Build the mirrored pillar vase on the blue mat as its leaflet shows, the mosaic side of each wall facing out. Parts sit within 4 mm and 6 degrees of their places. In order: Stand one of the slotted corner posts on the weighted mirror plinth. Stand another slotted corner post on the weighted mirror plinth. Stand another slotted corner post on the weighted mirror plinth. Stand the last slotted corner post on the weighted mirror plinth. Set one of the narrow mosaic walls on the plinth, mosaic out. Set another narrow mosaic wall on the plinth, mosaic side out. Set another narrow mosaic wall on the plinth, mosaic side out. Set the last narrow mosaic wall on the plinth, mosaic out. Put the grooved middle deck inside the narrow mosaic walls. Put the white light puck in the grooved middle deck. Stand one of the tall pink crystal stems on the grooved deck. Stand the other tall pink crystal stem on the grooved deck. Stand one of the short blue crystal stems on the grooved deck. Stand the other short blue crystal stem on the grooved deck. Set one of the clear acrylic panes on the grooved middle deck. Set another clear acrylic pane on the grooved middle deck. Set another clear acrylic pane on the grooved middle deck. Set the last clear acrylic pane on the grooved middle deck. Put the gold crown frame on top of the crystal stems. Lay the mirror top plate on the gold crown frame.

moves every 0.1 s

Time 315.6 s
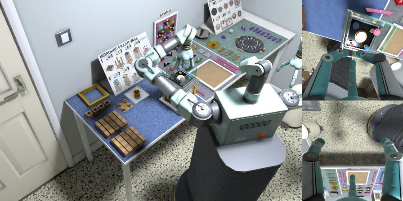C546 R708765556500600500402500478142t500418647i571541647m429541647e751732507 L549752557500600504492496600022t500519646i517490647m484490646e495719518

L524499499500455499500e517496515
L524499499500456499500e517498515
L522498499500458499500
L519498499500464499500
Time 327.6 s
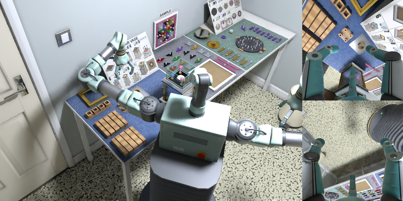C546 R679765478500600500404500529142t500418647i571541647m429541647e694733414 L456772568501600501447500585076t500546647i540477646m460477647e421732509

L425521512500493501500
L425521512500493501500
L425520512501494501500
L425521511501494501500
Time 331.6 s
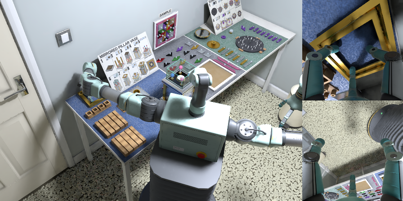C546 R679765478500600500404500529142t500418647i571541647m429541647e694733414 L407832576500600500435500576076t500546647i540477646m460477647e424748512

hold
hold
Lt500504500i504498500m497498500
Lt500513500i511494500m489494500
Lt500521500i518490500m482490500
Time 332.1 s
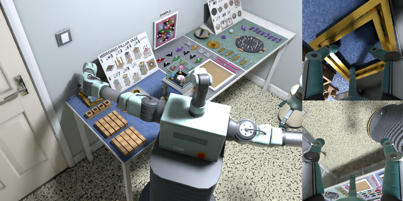C546 R679765478500600500404500529142t500418647i571541647m429541647e694733414 L407832576500600500435500576084t500550647i543475647m457475647e424748512

Lt500520500i518490500m481489499
Li519491499m479489498
Lt500508500i522491498m476490497
Lt500510499i525490497m473489496
Lt500511498i528489495m470488494
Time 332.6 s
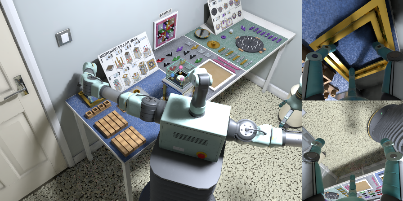C546 R679765478500600500404500529142t500418647i571541647m429541647e694732414 L407831576500600500435500576097t500563648i545471649m455471649e424748512

Lt500513497i531488493m467487492
Lt500514496i534487491m465486490
Lt500516496i536486490m462484489
Lt500518496i539485488m459483487
Lt500521495i542484486m456482485
Lt500522495i545483485m454481483
Lt500522494i547482482m451480481
Lt500523494i550480480m449479479
Li552479478m447478477
Lt500524493i554479476m446478476
Lt500525493
Lm446479476
Lt500526492i554480476
hold
Lt500527492i555480476m445479476
Lm445479476
Lm445480476
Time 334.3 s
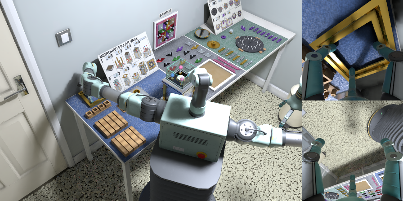C546 R679765478500600500404500529142t500418647i571541647m429541647e694732415 L407831576500600500435500576098t500564647i545472649m455472649e424748512

Lt500527492i555480476
hold
Li555481476m444480476
hold
Lm444480476
Lm444480476
Lt500527491i556481476
hold
Lm444480476
Lt500526492
hold
hold
Lt500525493
Lm443480476
hold
hold
Lt500524493i556481476
Lm443481476
Lt500524494
hold
Lt500523494
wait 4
L499498500
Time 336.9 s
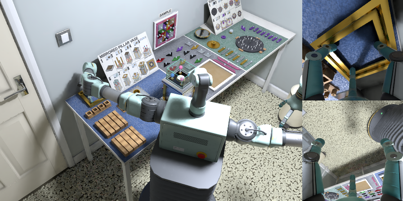C546 R679765478500600500404500529142t500418647i571541647m429541647e694732415 L407831576501600500435501576098t500566647i545473648m455474649e424748513

L499488500
L500475499
L503457494
L509443486
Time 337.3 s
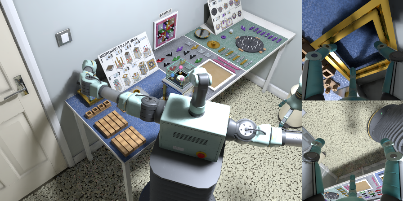C546 R679765478500600500404500529142t500418647i571541647m429541647e694733415 L407824576500600500435500576098t500566646i545474648m455474649e422745510

L519440474t500522494
L528444462i557481476
L535449454
L538452449m444479476
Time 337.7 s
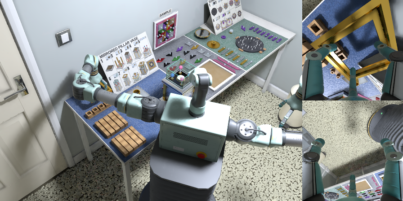C546 R679765478500600500404500529142t500418647i571541647m429541647e694733414 L415808565499600501435499576098t500567647i545474648m455475649e416739497

Re501499502 L540452449e485492453
L542452451499501499500e489496460
L547451461499505499500
L552450473499511499500t500521494
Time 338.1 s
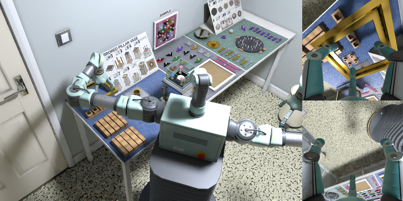C546 R679765478500600500404500529142t500418647i571541647m429541647e694732415 L428794552500600501436499577098t500567647i545474648m455475649e411736484

L557449488499516500500
L560449499500520500500
L562450506500522500500
L562450508500523500500
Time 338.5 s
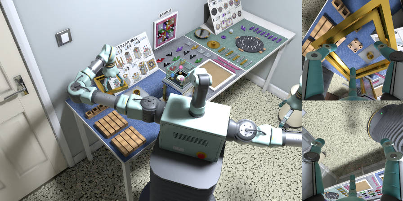C546 R679765478500600500404500529142t500418647i571541647m429541647e694732415 L444781551499600501450499587098t500567647i546474648m455475649e413735489

L561450509499523500500m444478476
L561450509499523499500
L561450509500523499500e530484556
L562450509500523499500e532474553
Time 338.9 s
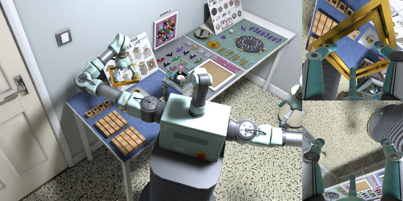C546 R679765478500600500404500529142t500418647i571541647m429541647e694733415 L464764555500600501476499597098t500567647i546474648m455475649e419734505

L564454509500524500500i556480476e535465550
L566460509500524500500e538462547
L569472508500525500500m445478476e541465545
L571483508500526500500
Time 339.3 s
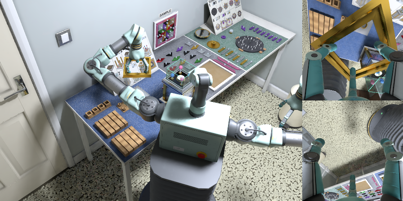C546 R679765478500600500404500529142t500418647i571541647m429541647e694732414 L485753558500600500501500600098t500567647i546474648m455475649e430724520

L573493507500527500500
L574498507501527500500i556479477
L575500507501527500500
L575501507501527499500
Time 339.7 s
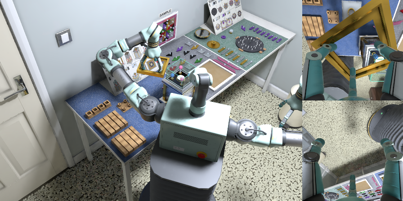C546 R680765478500600500404500529142t500418647i571541647m429541647e694732414 L507753561499600501529499596098t500567647i546474649m455474649e444718533

L576501507500527499500
L575502507500527499500
L574502507500527500500i555479476
L570501506500526500500
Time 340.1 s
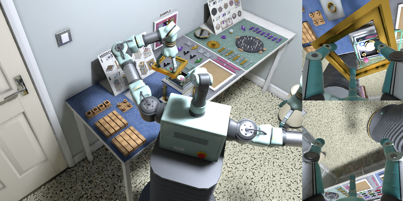C546 R680765478500600500404500529142t500418647i571541647m429541647e694732414 L530753563500600500555500584098t500567647i546474649m455474649e463716544

L559501505500522500500
L546500504501517499500
L528500502501511499500m445477476
hold
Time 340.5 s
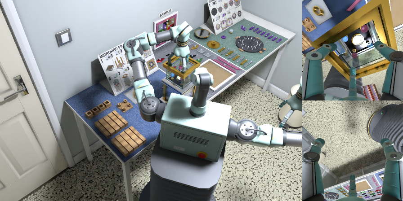C546 R680765478500600500404500529142t500418647i571541647m429541647e694733414 L544754565499600501569500573098t500567647i546474649m455474649e477714549

Lm445477477
Li555478477
hold
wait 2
Lt500521494
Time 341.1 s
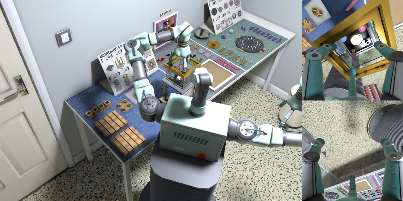C546 R680765478500600500404500529142t500418647i571541647m429541647e694732414 L545754565500600501570499572098t500566647i546474649m455474649e479714549

hold
L497498500
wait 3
L499499499
hold
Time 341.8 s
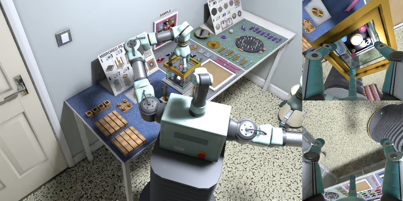C546 R680765478500600500404500529142t500418647i571541647m429541647e694732414 L545754565500600501570499572098t500566647i546474649m455474649e478714549

Li554477477
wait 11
L499501500499500500500
L499504500
L499506500
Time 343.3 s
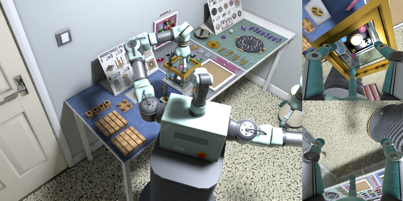C546 R680765478500600500404500529142t500418647i571541647m429541647e694732414 L545755565500600500570500572098t500566647i546474649m455474649e479714549

L499507500499500500500
Li554477477
hold
hold
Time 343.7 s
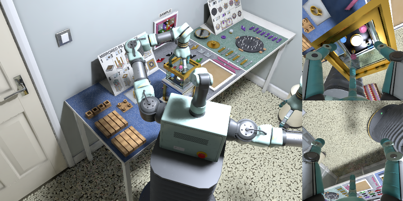C546 R680765478500600500404500529142t500418647i571541647m429541647e694732414 L545757565500600499570501572098t500566647i546474649m455474649e479716550

hold
Li554476477
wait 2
L498500499
L498501500500500499500
L498503500
L499504500
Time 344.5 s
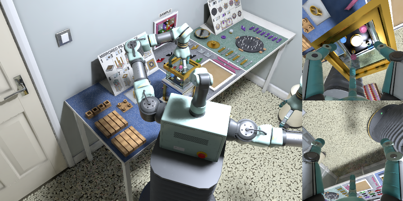C546 R680765478500600500404500529142t500418647i571541647m429541647e694732414 L545757566500600499570501572098t500566647i546474649m455474649e478716550

L499506499t500521494
L499508499
L499507499
hold
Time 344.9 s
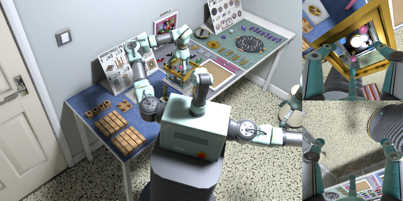C546 R680765478500600500404500529142t500418647i571541647m429541647e694733414 L545760566500600499570500572098t500566647i546473649m455473649e478718550

hold
hold
hold
hold
hold
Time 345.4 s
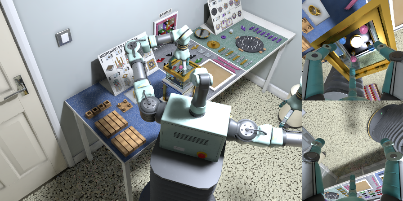C546 R680765478500600500404500529142t500418647i571541647m429541647e694732414 L545760566499600499570501572098t500566647i546473649m455473649e478718550

hold
Lm445479476
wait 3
Lt500495500i512497497m489498497
Lt500486500i499502498m503503498
Lt500485500i496503498m507505499
Lt500486500i492506499m509507500
